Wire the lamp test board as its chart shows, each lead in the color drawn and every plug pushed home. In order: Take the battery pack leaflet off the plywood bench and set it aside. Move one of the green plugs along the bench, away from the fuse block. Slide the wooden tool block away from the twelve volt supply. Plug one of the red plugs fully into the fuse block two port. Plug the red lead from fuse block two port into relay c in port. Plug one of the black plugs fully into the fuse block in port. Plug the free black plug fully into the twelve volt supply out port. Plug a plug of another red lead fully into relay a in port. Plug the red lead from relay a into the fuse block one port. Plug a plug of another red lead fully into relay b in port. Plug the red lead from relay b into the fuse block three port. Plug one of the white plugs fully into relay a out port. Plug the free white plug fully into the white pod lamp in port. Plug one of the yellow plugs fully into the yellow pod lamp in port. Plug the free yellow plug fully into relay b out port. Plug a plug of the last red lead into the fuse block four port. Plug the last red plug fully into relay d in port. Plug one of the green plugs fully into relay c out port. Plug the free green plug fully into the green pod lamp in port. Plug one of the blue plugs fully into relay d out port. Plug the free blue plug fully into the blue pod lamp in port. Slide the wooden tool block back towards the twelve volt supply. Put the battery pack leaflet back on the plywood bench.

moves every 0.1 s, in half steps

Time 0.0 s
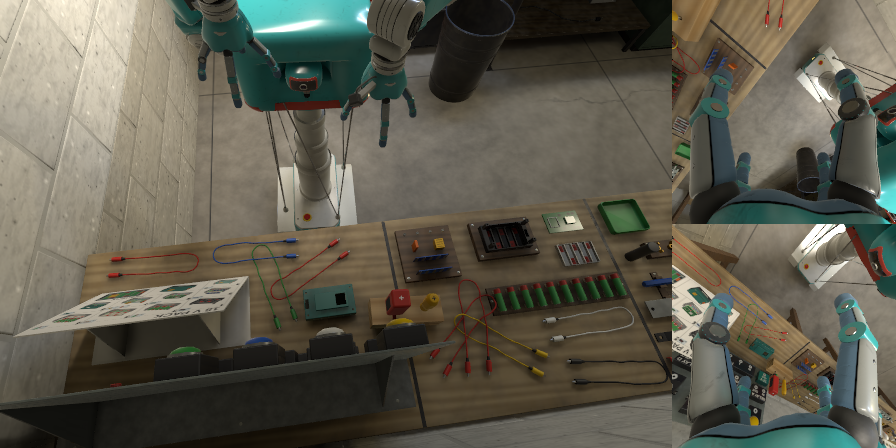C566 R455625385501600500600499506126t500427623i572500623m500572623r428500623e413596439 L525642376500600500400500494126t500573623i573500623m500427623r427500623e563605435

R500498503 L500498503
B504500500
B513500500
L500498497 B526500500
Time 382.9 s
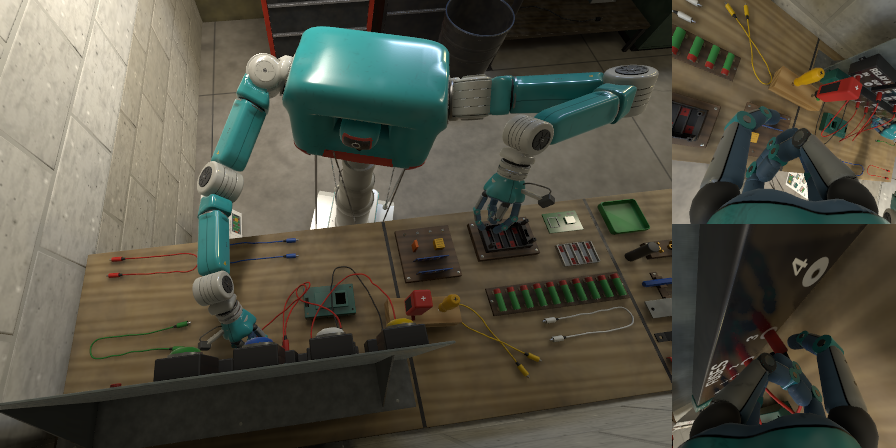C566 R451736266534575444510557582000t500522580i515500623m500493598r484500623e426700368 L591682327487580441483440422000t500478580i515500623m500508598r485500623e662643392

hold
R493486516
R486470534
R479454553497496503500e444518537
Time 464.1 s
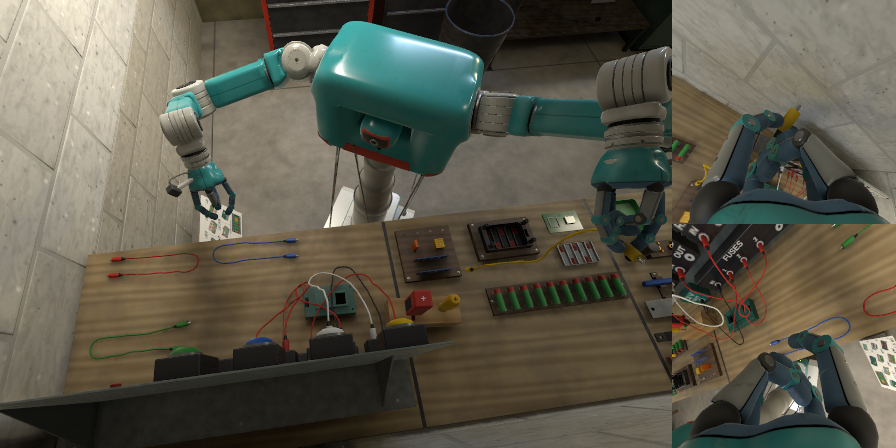C566 R433690341523580444470560574000t500522580i515500623m500493598r485500623e403688428 L599608290500548412501412452000t500478580i510500622m500508598r488500623e654626355

L453468560497508500500
L446472561499508501500
L437480559e465464502
L427488555501504499500e455460501
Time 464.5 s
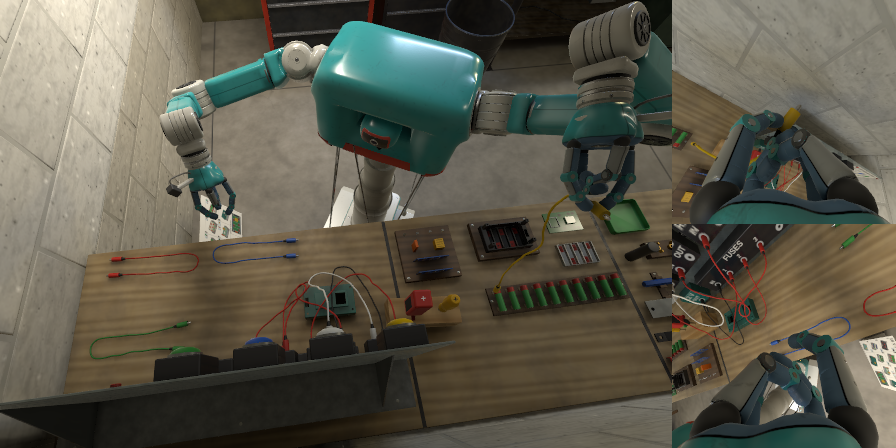C566 R433690341523580444470560574000t500522580i515500623m500493598r485500623e403688428 L587603303496547412498412453000t500478580i510500622m500507598r488500623e648620355

L421494549e448462496
L417500545501500501500e442464494
L417500539
L416500538501500501500
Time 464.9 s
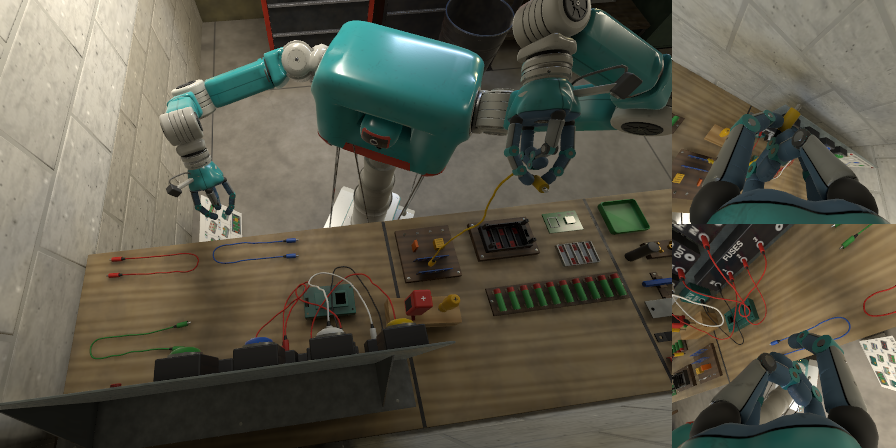C566 R433690341523580444470560574000t500522580i515500623m500493598r485500623e403687428 L570603312496547412498412453000t500478580i510500622m500507598r488500623e635612354

L411500534503500500500e429460512
L407502527e422460519
L406500522500498500500
L411502514501496501500
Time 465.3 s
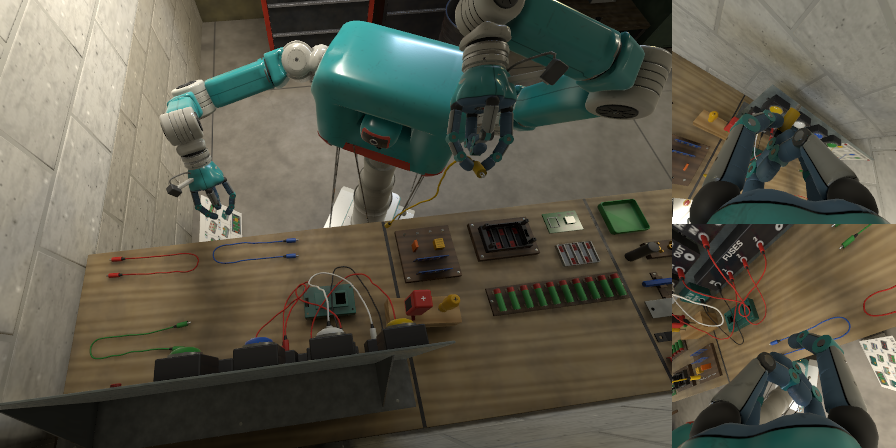C566 R433690341523580444470560574000t500522580i515500623m500492598r485500623e403688428 L550604318496549413498413452000t500478580i510500622m500508598r488500623e618604357

L444500506
hold
hold
hold
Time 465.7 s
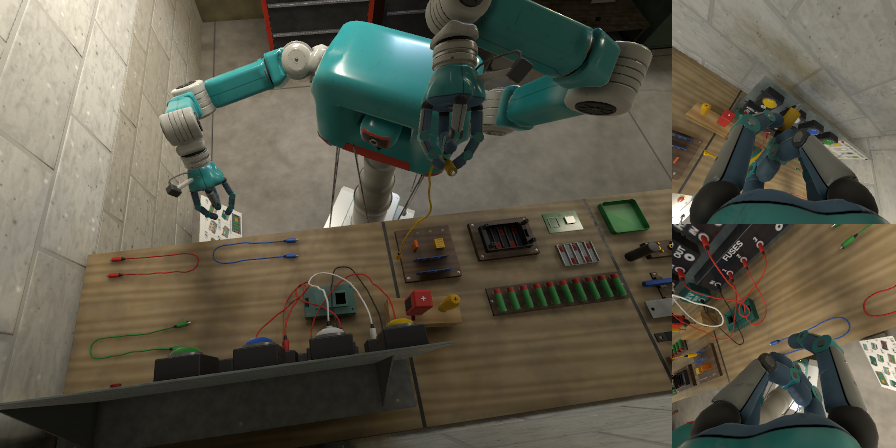C566 R433690341523580444470560574000t500522580i515500623m500493598r485500623e403688428 L542604319498549413499413451000t500478580i510500622m500507598r488500623e611603357

hold
hold
L460498506501498499500
L419502508501496499500
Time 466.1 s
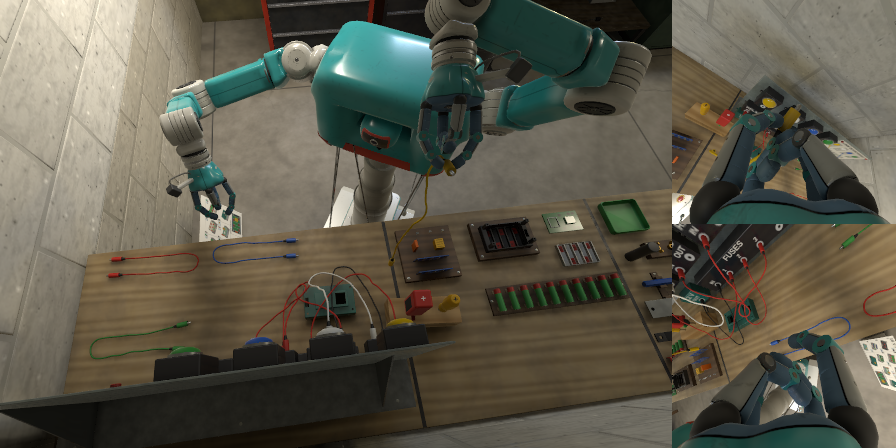C566 R433690341523580444470560574000t500522580i515500623m500493598r485500623e403688428 L540604319498549413500413451000t500478580i510500622m500508598r488500623e608603357

L398510510503496500500
L405520508506496500500
L425528505507494501500
L438534504507496501500
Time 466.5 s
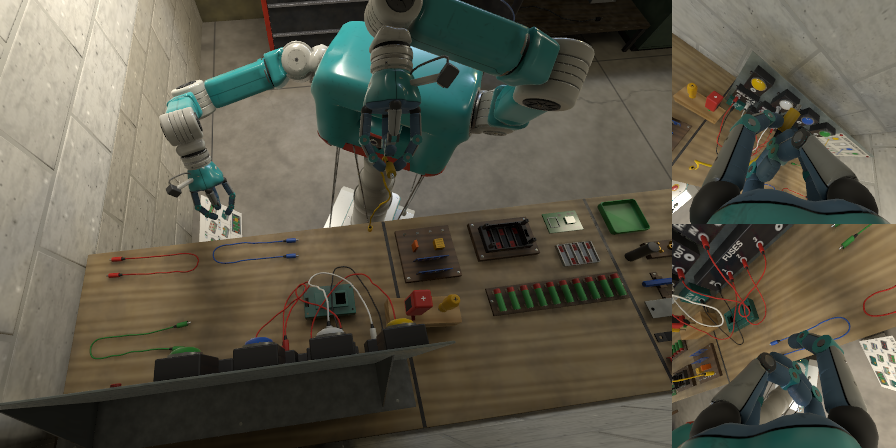C566 R433690341523580444470560574000t500522580i515500623m500493598r485500623e403688428 L522607320501552415501415448000t500478580i510500622m500507598r488500623e588603359

L443536504508496500500
L449536503508496500500
L458538501507498501500
L465544499507498501500
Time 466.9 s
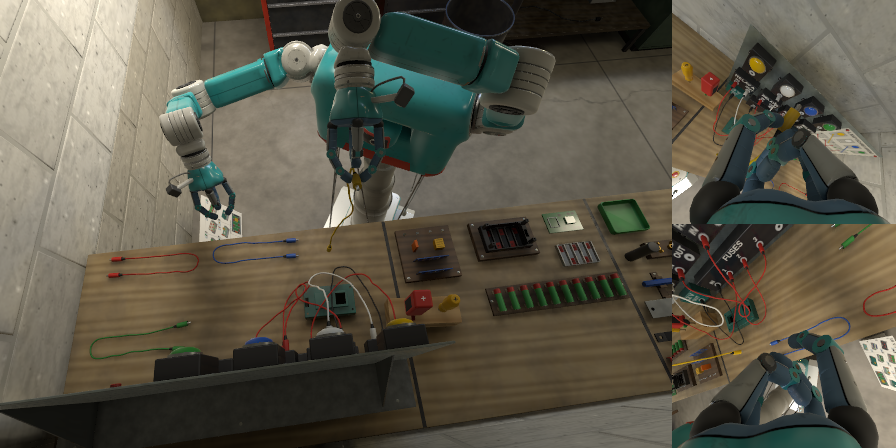C566 R433690341523580444470560574000t500522580i515500623m500493598r485500623e403688428 L509617321503558419503418442000t500478580i510500622m500507598r488500623e576607360

L477552497510498501500e480508500
L489558494513498501500e494504497
L503558491513498501500
L511562489511498500500
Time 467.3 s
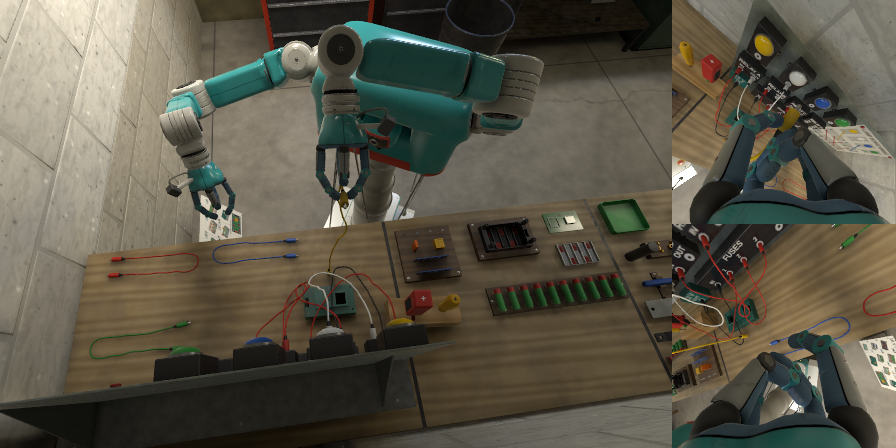C566 R433690341523580444470560574000t500522580i515500623m500492598r485500623e403688428 L505628320504564423504423437000t500478580i510500622m500508598r488500623e574610358

L518562487510498501500
L521560487510498501500
L522552488510498501500
L522544488508498500500
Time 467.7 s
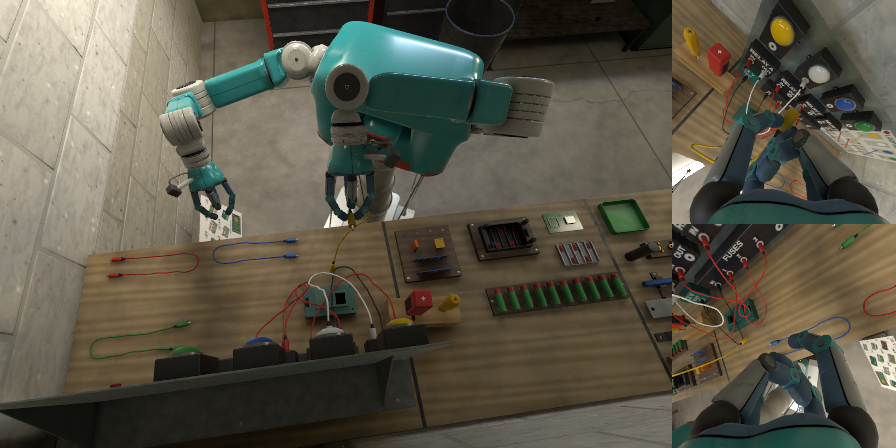C566 R433690341523580444470560574000t500522580i515500623m500493598r485500623e403688428 L509642316505569428506428431000t500478580i510500622m500507598r488500623e579613351

L520536488506500500500
L517530491506500500500
L517526491
L518526493504498501500
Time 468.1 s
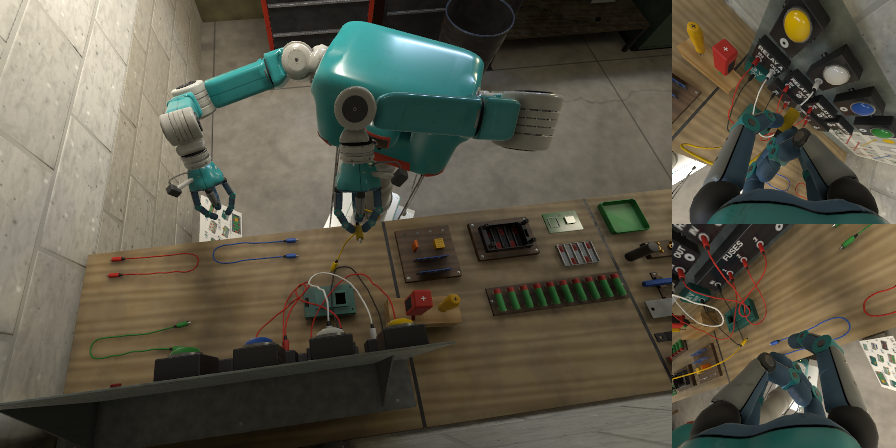C566 R433690341523580444470560574000t500522580i515500623m500493598r485500623e403688428 L514651314506573431506431428000t500478580i510500622m500508598r488500623e583615347

L515522493
L511516494503500500500
L508510497
L506504500
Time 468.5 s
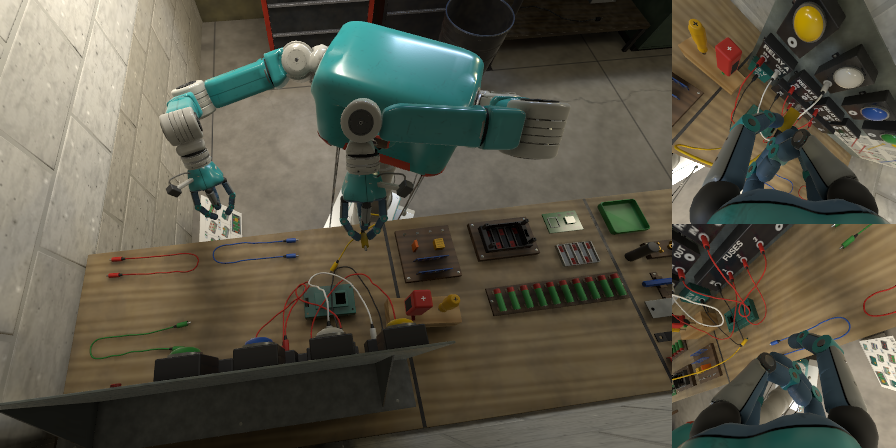C566 R433690341523580444470560574000t500522580i515500623m500493598r485500623e403688428 L516655312506574433507433426000t500478580i510500622m500507598r488500623e585617344

hold
L501498501
hold
hold
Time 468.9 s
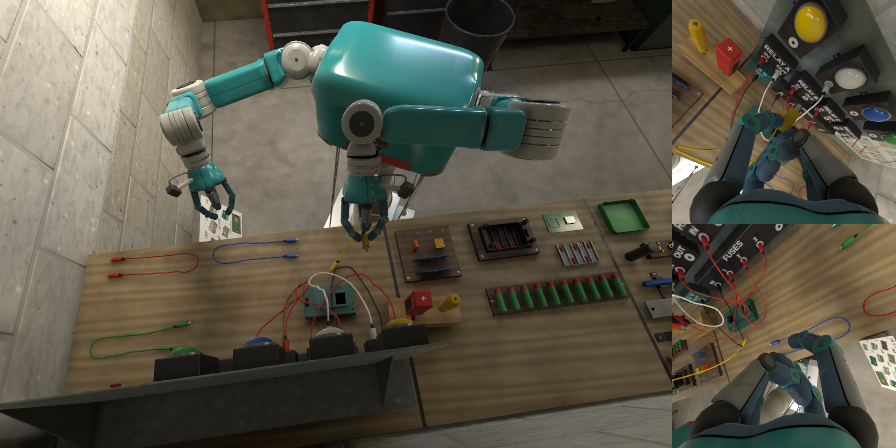C566 R433690341523580444470560574000t500522580i515500623m500493598r485500623e403688428 L516656312506574433507433426000t500478580i510500622m500507598r488500623e586617344

hold
hold
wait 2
L487480510
L471462522497500500500
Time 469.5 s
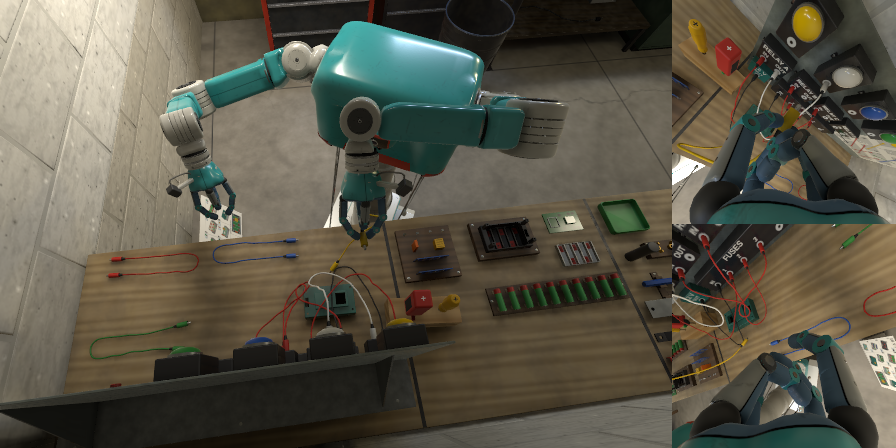C566 R433690341523580444470560574000t500522580i515500623m500493598r485500623e403688428 L515653313506574433507433426000t500478580i510500622m500507598r488500623e584617345

L457444533493502499500
L448434539493502499500
L445428539492500500500
L447426537492500500500
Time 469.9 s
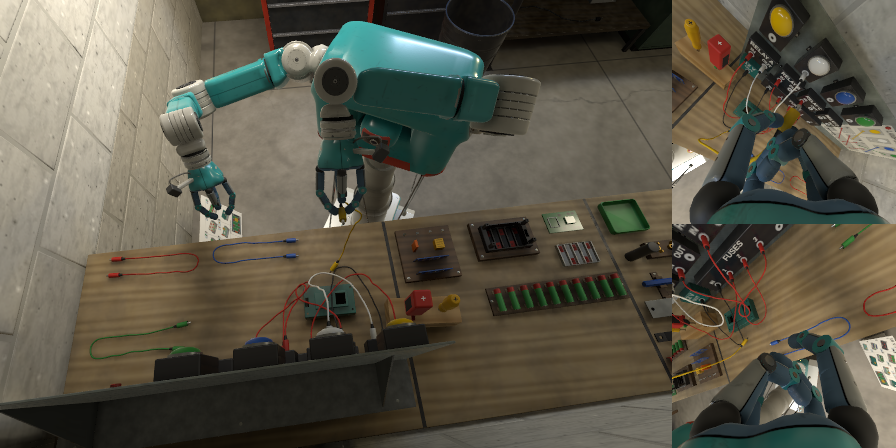C566 R433690341523580444470560574000t500522580i515500623m500493598r485500623e403688428 L503640320506570429506429430000t500478580i510500622m500508598r488500623e573614354

L458430532493502499500
L473434524
L486444514
L493458507
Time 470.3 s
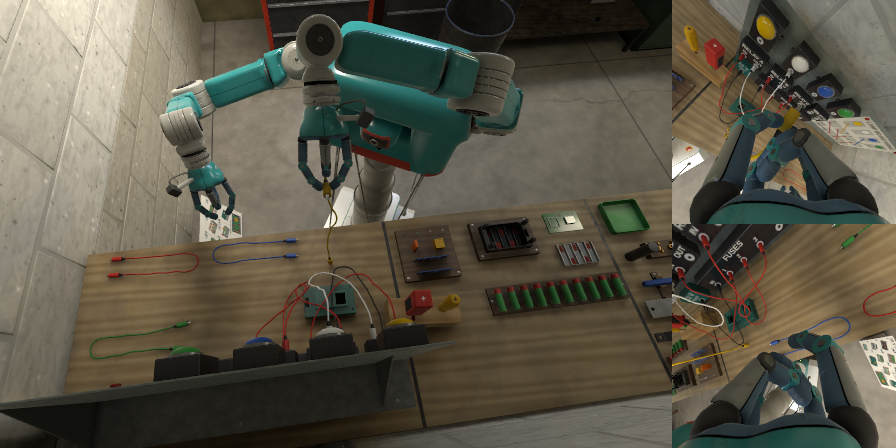C566 R433690341523580444470560574000t500522580i515500623m500492598r485500623e403688428 L498628324506569428505427431000t500478580i510500622m500508598r488500623e564612364

L501486501
L511514494
L521540484
L529556478501500501500
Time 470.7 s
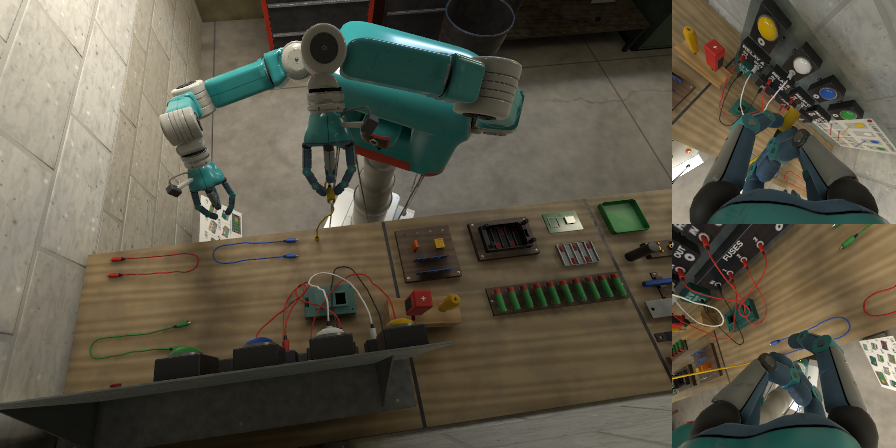C566 R433690341523580444470560574000t500522580i515500623m500493598r485500623e403688428 L500630323506568427505427432000t500478580i510500622m500507598r488500623e567612361

L536562474504498501500
L541560473506498500500
L542558471506500500500
L541556470507500501500
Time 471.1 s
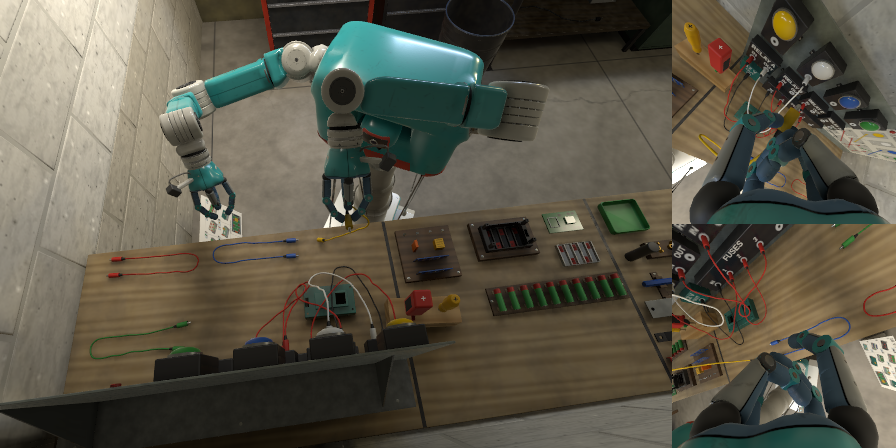C566 R433690341523580444470560574000t500522580i515500623m500493598r485500623e403688428 L509645316506571430506430429000t500478580i510500622m500508598r488500623e577614351

L543558467507498501500
L545560463507498504500e548516463
L546558458506498508500
L545556454506498511500
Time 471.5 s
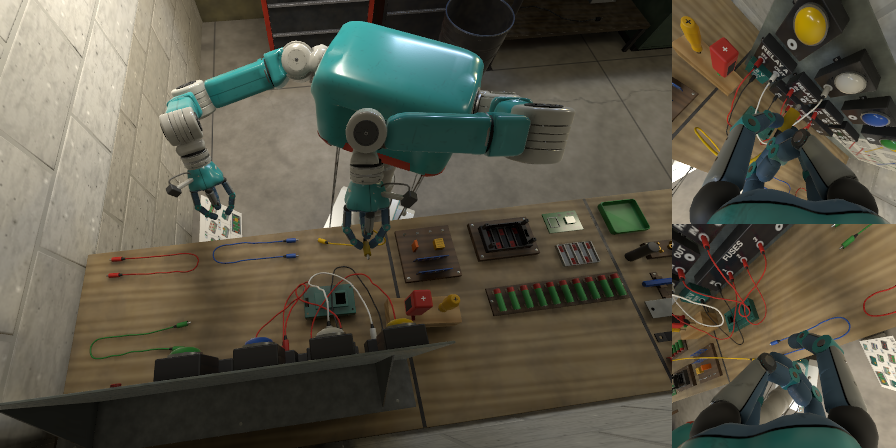C566 R433690341523580444470560574000t500522580i515500623m500493598r485500623e403688428 L518659307503575433510433426000t500478580i510500622m500507598r488500623e587618342

L542552449507496515500
L540550444507496521500
L540548442506496523500
L539544440506496523500
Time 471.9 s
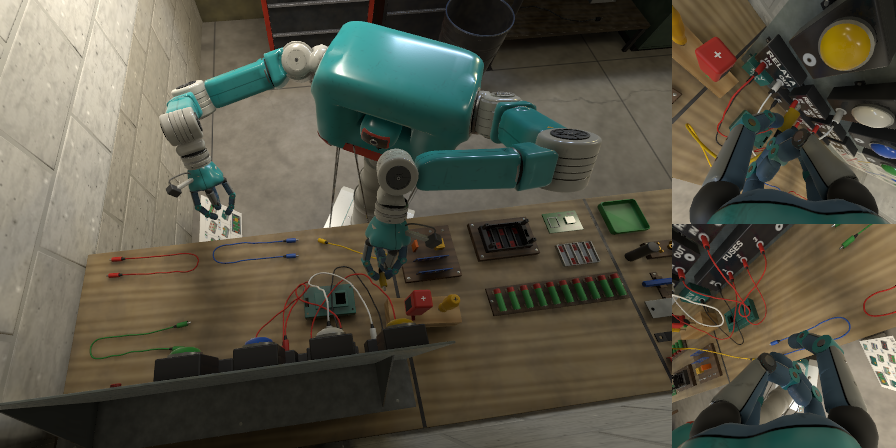C566 R433690341523580444470560574000t500522580i515500623m500493598r485500623e403688428 L527670294494578437522440423000t500478580i510500622m500508598r488500623e600625334

L530534440504498516500
L519524443502500510500
L511512455
L507504470
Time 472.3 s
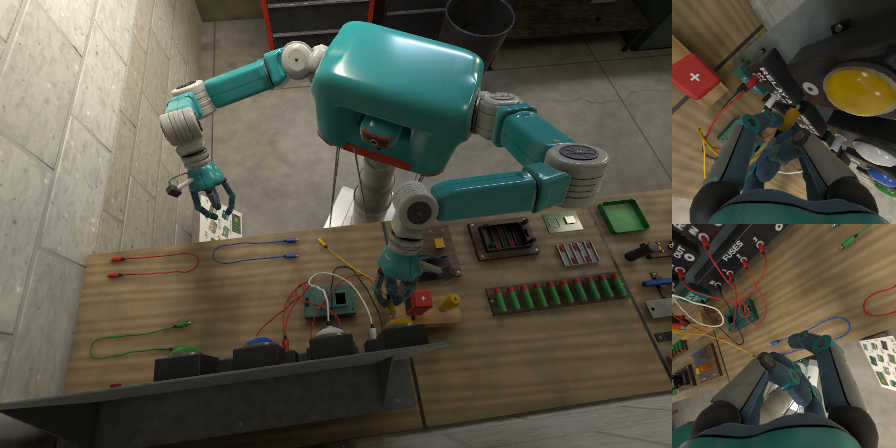C566 R433690341523580444470560574000t500522580i515500623m500492598r485500623e403688428 L530675283489578438526442422000t500478580i510500622m500508598r488500623e607631330

L503500486
L500500494
hold
L501496501
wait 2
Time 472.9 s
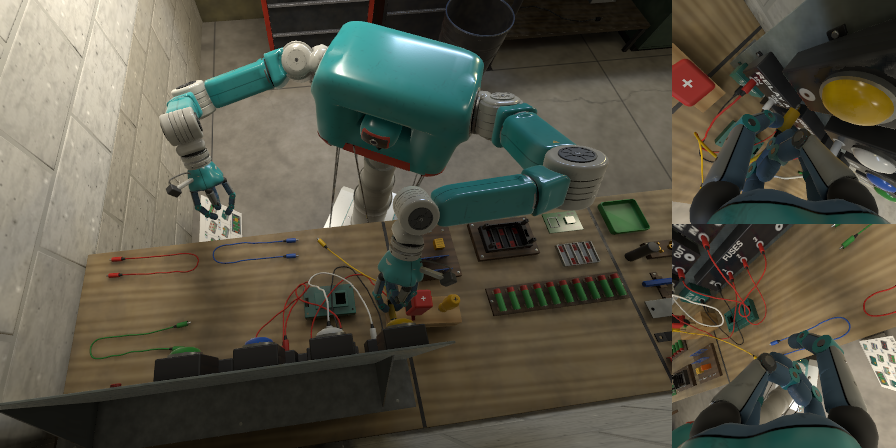C566 R433690341523580444470560574000t500522580i515500623m500493598r485500623e403688428 L530676281489578438526442423000t500478580i510500622m500508598r488500623e607632330

hold
hold
Lr510500497
Lr518500489
hold
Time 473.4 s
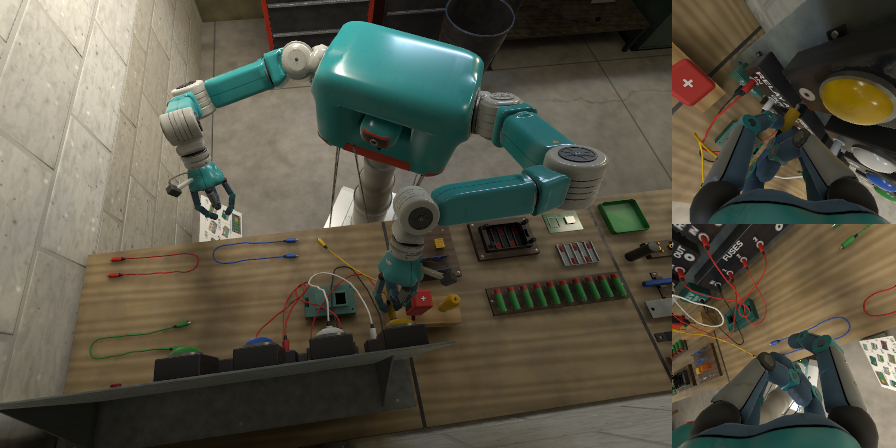C566 R433690341523580444470560574000t500522580i515500623m500492598r485500623e403688428 L530676282489578438526442423000t500478580i509500622m500508598r487500624e607632330

Li487500492r520500487
Lr518500488
hold
Li485500491r516500490
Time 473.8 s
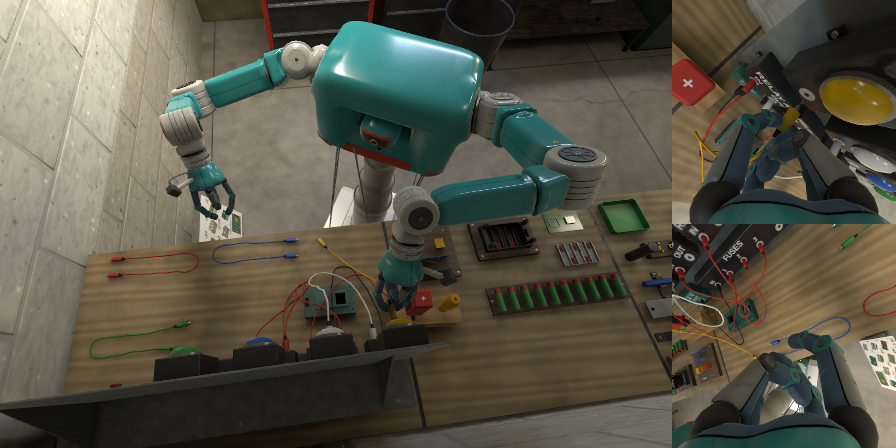C566 R433690341523580444470560574000t500522580i515500623m500493598r485500623e403688428 L530676282489578438526442423000t500478580i511500622m500507598r489500622e607632330

hold
hold
L501498499
L503496494503500500500
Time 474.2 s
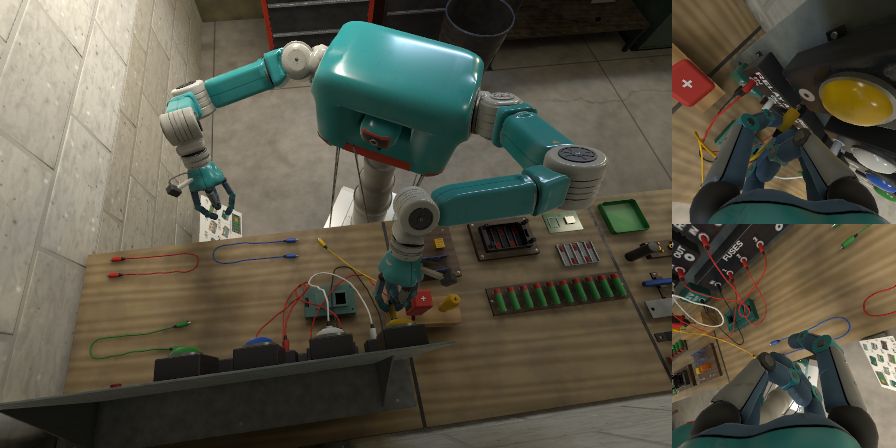C566 R433690341523580444470560574000t500522580i515500623m500492598r485500623e403688428 L530676281489578438526442422000t500478580i511500622m500508598r490500622e607632330

L503496491
L503496491503500500500
L503496491
L501494493
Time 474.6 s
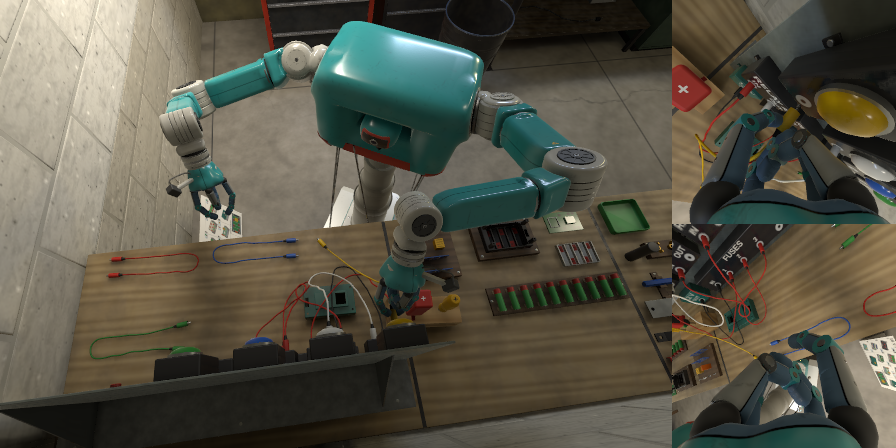C566 R433690341523580444470560574000t500522580i515500623m500493598r485500623e403688428 L531675279489579440526444421000t500478580i511500622m500507598r490500622e607633329

L501496493501500501500
L501496493
hold
hold
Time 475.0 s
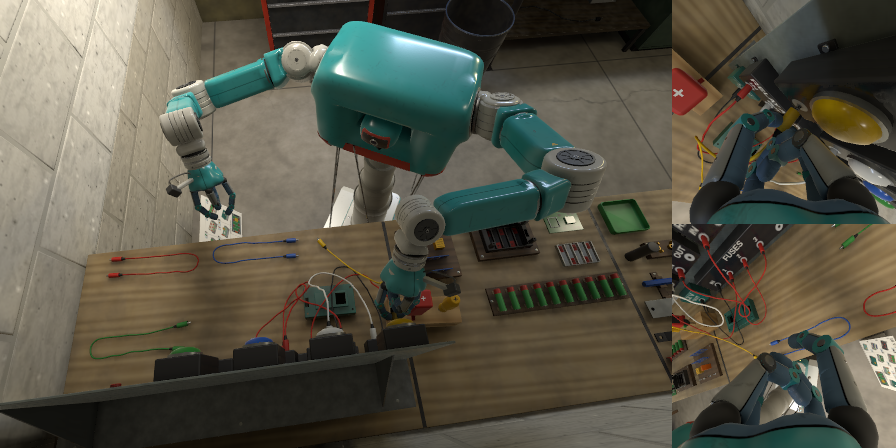C566 R433690341523580444470560574000t500522580i515500623m500493598r485500623e403688428 L531675277489580441526445421000t500478580i511500622m500508598r490500622e606633329

hold
hold
L501496499
L503496497
L501498499
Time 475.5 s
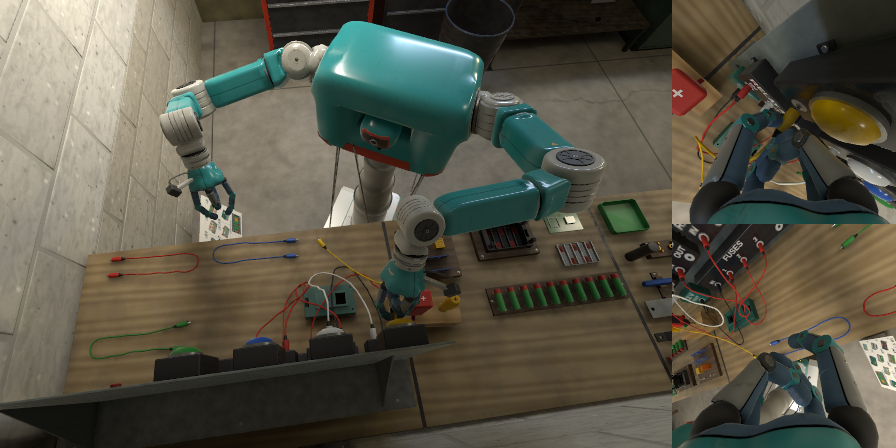C566 R433690341523580444470560574000t500522580i515500623m500493598r485500623e403688428 L531675277489580441526445421000t500478580i511500622m500507598r490500622e606634329

hold
L501498499
hold
hold
L503498497500500503500
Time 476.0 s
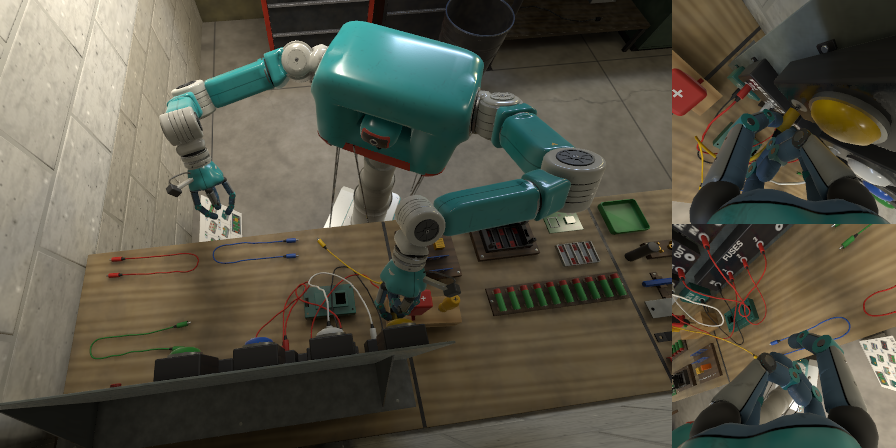C566 R433690341523580444470560574000t500522580i515500623m500493598r485500623e403688428 L531675277489580441526445421000t500478580i511500622m500508598r490500622e606634329

L506498494499500507500
L507498493497500517500
L507498493495500526500
L508500491495500531500e548510499
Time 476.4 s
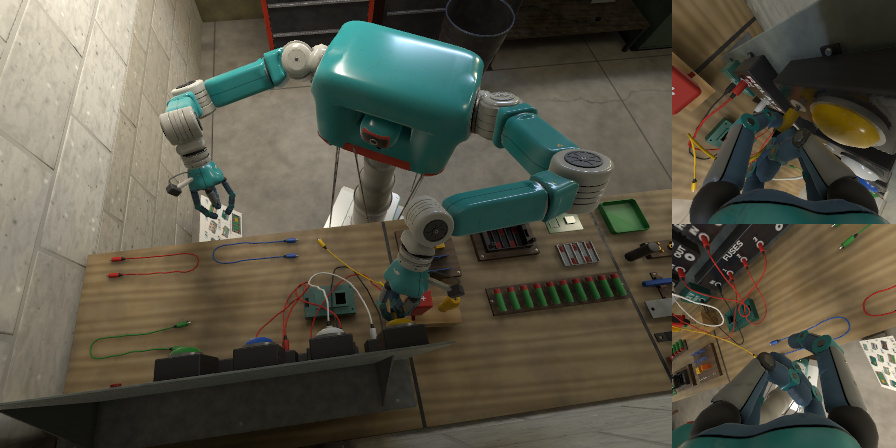C566 R433690341523580444470560574000t500522580i515500623m500492598r485500623e403688428 L531675277480577439531447421000t500478580i511500622m500507598r490500622e612635329

L508502491495498531500
L506500491499498507500
L503498489503500480500
L498496487505500466500
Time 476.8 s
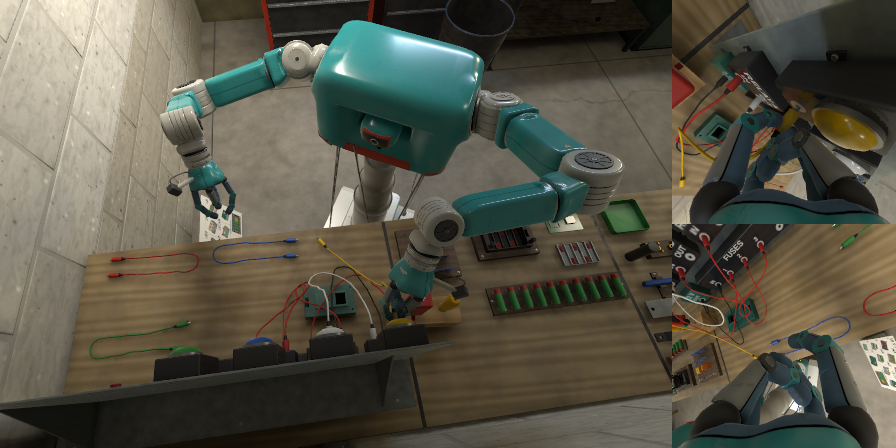C566 R433690341523580444470560574000t500522580i515500623m500493598r485500623e403688428 L531675277475575439534448422000t500478580i511500622m500507598r490500621e614635329

L500498489504498465500
L501498490503498477500
hold
hold
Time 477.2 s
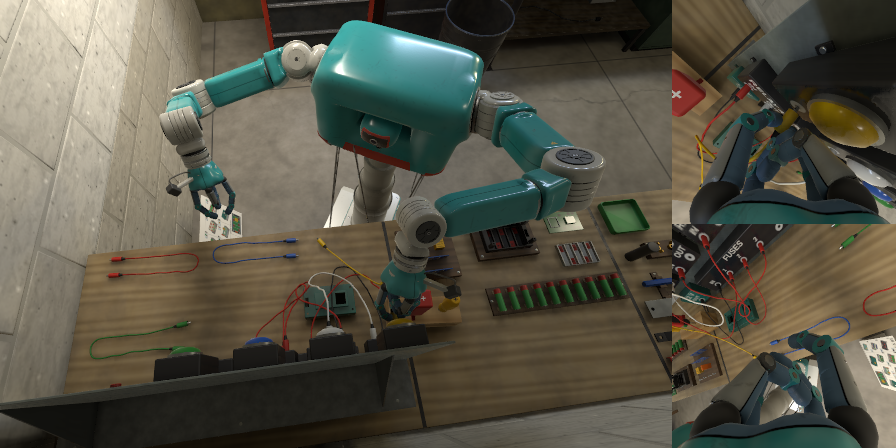C566 R433690341523580444470560574000t500522580i515500623m500493598r485500623e403688428 L531675277488580441526445420000t500478580i511500622m500508598r490500621e606633329

L508500491496500513500
L510502490493500530500
L513502490493498538500
L511502491495498534500
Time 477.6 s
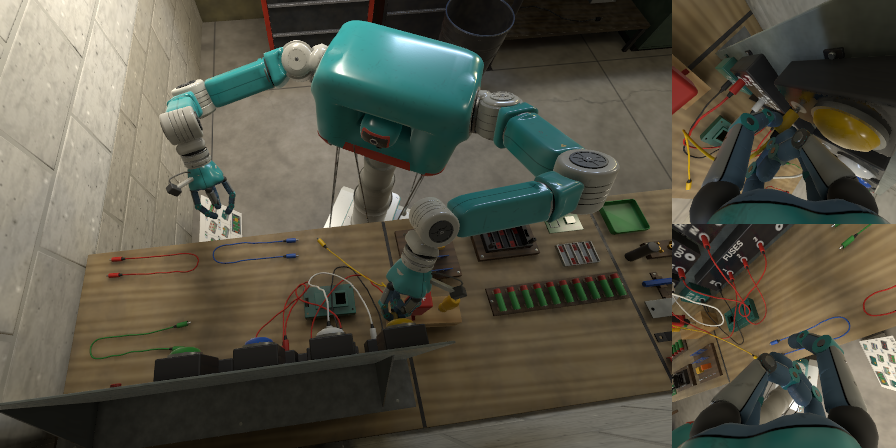C566 R433690341523580444470560574000t500522580i515500623m500493598r485500623e403688428 L532675277475575439535448422000t500478580i511500622m500507598r490500621e615636329

L507500490499498507500
L501498490504498479500
L497496489504498465500
L498498490504500465500
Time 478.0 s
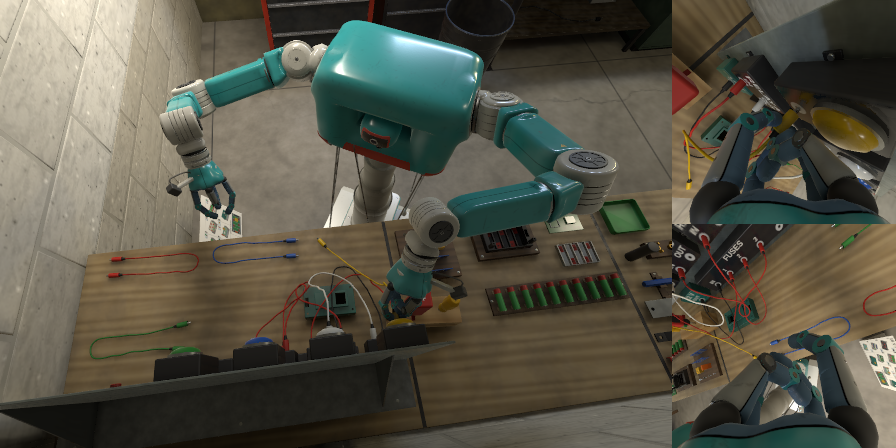C566 R433690341523580444470560574000t500522580i515500623m500493598r485500623e403688428 L531675277481578440531447421000t500478580i512500623m500508598r491500621e611635329

L503498491503500477500
hold
L506498491
hold
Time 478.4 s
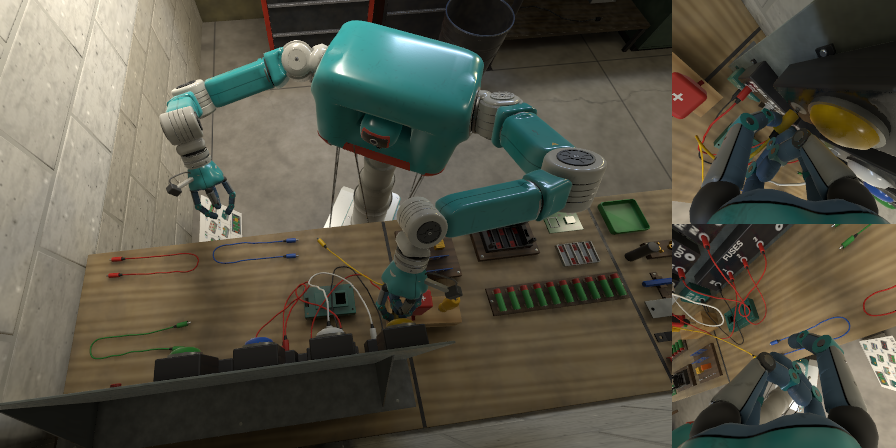C566 R433690341523580444470560574000t500522580i515500623m500492598r485500623e403688428 L531675277488580441525445420000t500478580i512500623m500507598r491500621e607634329

hold
hold
L504502490496498516500e521500501
L506502491495498531500
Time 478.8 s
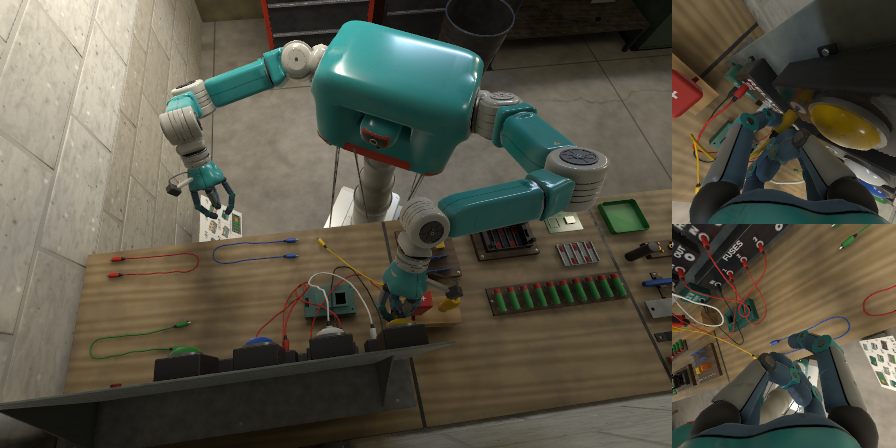C566 R433690341523580444470560574000t500522580i515500623m500493598r485500623e403688428 L531676276483578440529446421000t500478580i512500623m500507598r491500621e608634329

L510500490495498537500
L508500491496500533500
L504500490499500507500
L501500490501498479500
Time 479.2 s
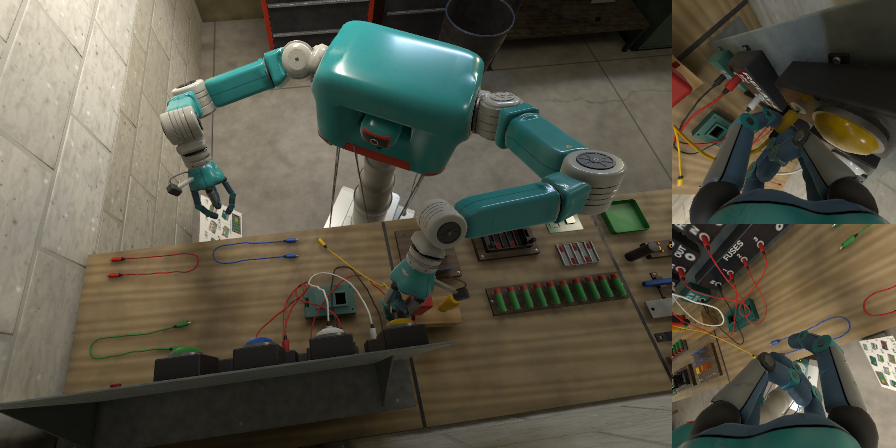C566 R433690341523580444470560574000t500522580i515500623m500493598r485500623e403688428 L532676276471574439537450422000t500478580i512500623m500508598r491500621e616636329

L498498490502498466500
L500496489504498465500
L503496489503498477500
L504498490
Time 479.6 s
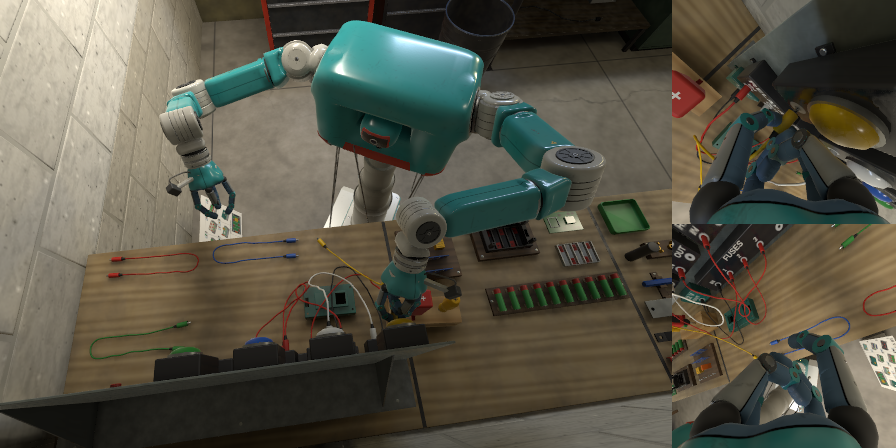C566 R433690341523580444470560574000t500522580i515500623m500493598r485500623e403688428 L531675276489580441526445421000t500478580i512500623m500507598r491500621e606633329

hold
hold
hold
L504500490497500514500
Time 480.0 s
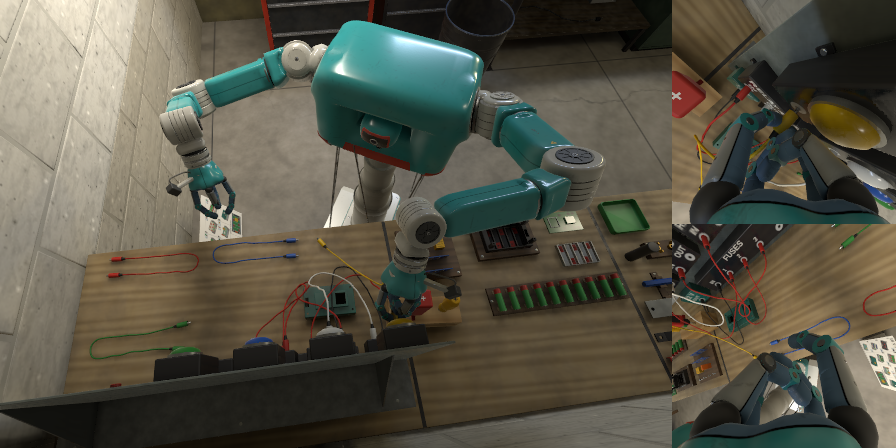C566 R433690341523580444470560574000t500522580i515500623m500493598r485500623e403688428 L531675276489580441526445421000t500478580i512500623m500508598r491500621e606633329

L507500490495500531500
L510502490493500538500
L508502491495498534500
L504500490499498507500
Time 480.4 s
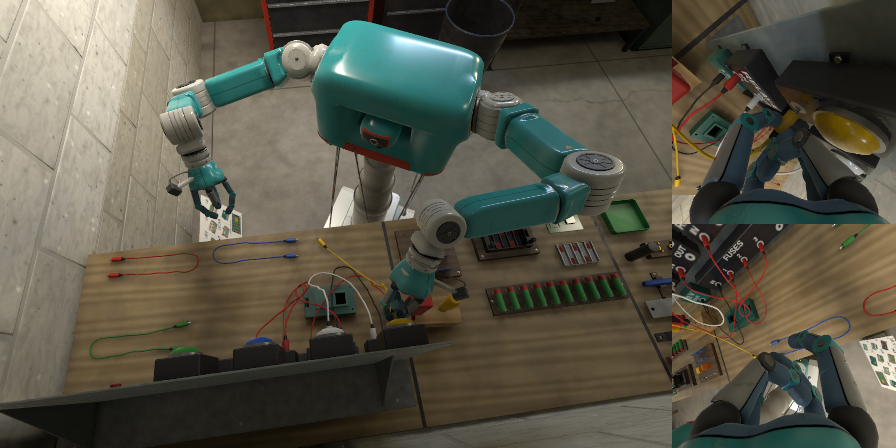C566 R433690341523580444470560574000t500522580i515500623m500493598r485500623e403688428 L531676276470573438538450422000t500478580i512500623m500507598r491500621e617636329

L500498489503500477500
L497496489504500465500
L500496489504498465500
L503496489503498477500
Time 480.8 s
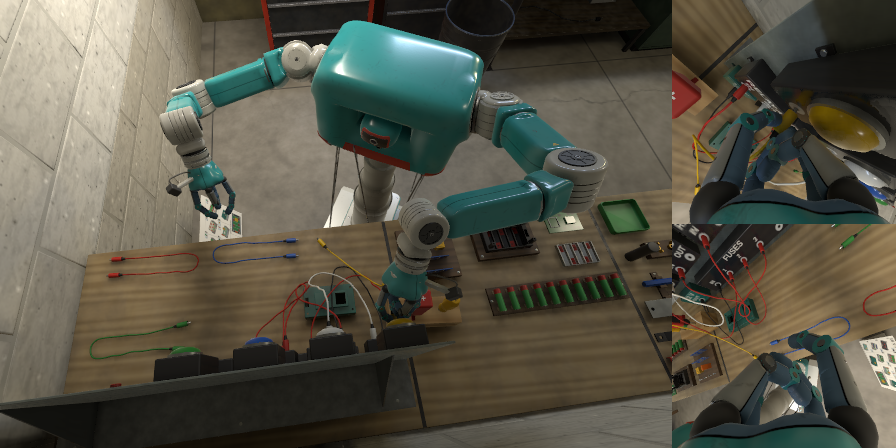C566 R433690341523580444470560574000t500522580i515500623m500493598r485500623e403688428 L531675276487580441526445421000t500478580i512500623m500507598r491500621e608634329

hold
hold
hold
Li493500496m500507499r505500496
